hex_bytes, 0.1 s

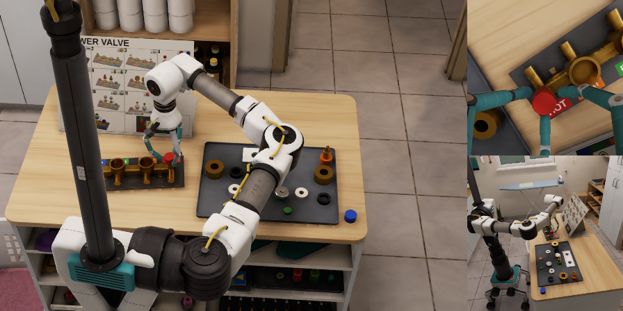R -175 1423 1305, 0 100 0, -51 0 86, 42, tips 0 -28 199, 23 13 199, -24 14 200. Base. Camera 1495, 1 74 68, 100 -1 0

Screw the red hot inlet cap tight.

800800800800800800C30800800800800800800800800800800800800
